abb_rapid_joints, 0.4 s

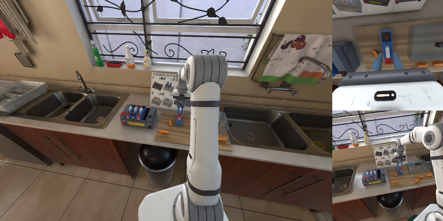R joints 14 29 93 0 59 10, 604 -138 155, 0 0 -100, -42 -91 0, 30. Torso joints 533. Base. Camera 5 128 673, 73 -19 -66, -26 -97 0
MoveAbsJ [14.2,28.5,92.6,-0.1,58.8,10.4], vmax, fine, tool0;
g_MoveTo 29.8;
Set_torso [533.4];
Set_base [0.0,0.0,0.0];

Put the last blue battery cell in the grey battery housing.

MoveAbsJ [14.2,29.7,94.0,-0.1,56.2,10.4], vmax, fine, tool0;
Set_base [0.2,0.0,0.0];
